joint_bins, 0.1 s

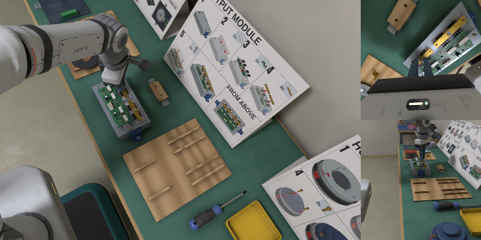R joints -32 22 102 0 55 -107, 499 270 918, 1 1 -100, -66 -75 -1, 13. Torso joints 395. Camera 389 -139 1581, 29 29 -91, 85 -51 11

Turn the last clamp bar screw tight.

128 128 128 129 128 85 30 128
